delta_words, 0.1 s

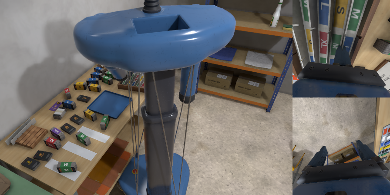R 274 898 1390, 5 95 32, -73 -18 66, 94. L -159 998 1518, 0 100 0, -96 0 28, 2. Base. Camera 1040, -2 63 77, 100 3 0

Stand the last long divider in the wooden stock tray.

R right 0 L down 1 open 16 B500500500
